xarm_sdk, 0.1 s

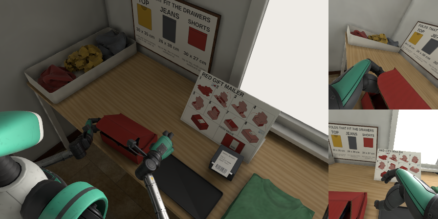R 490 -189 962, 49 43 -76, 86 -39 33, 60, tips 15 9 125, 23 84 125, 6 84 125, -10 40 66, -21 39 60. L 492 113 893, 83 -33 -44, -38 -92 -4, 0, tips 16 -39 124, 24 -53 126, 7 -52 124, -10 -43 56, -22 -41 51. Base. Camera -21 -493 1854, 57 31 -76, 49 -87 1
right.set_servo_cartesian([489.6, -189.4, 962.4, 156.5, -34.2, 79.1])
right.set_gripper_position(534)
right.move_thumb(15.1, 9.0, 124.6)
right.move_index(23.5, 84.1, 125.1)
right.move_middle(6.5, 84.4, 125.1)
right.move_ring(-9.7, 39.9, 66.0)
right.move_little(-21.1, 38.9, 59.5)
left.set_servo_cartesian([491.6, 113.0, 893.0, -175.3, -63.5, -26.8])
left.set_gripper_position(0)
left.move_thumb(16.2, -39.4, 124.2)
left.move_index(24.5, -53.5, 126.4)
left.move_middle(6.5, -51.6, 124.4)
left.move_ring(-10.1, -43.0, 55.6)
left.move_little(-21.8, -41.5, 50.5)
base.move(0.0, 0.0, 0.0)

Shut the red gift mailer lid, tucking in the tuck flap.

right.set_servo_cartesian([499.0, -184.2, 979.1, 157.3, -27.5, 85.8])
right.set_gripper_position(536)
right.move_thumb(15.2, 9.7, 124.5)
right.move_index(23.4, 84.8, 125.2)
right.move_middle(6.4, 84.5, 125.1)
right.move_ring(-9.7, 39.8, 65.9)
right.move_little(-20.8, 38.8, 59.6)
left.set_servo_cartesian([491.7, 113.4, 892.6, -175.1, -63.5, -27.2])
left.move_thumb(7.5, -62.4, 113.2)
left.move_index(20.2, -38.1, 120.0)
left.move_middle(6.1, -47.5, 122.3)
left.move_ring(-10.2, -43.2, 55.2)
left.move_little(-21.3, -41.1, 51.5)
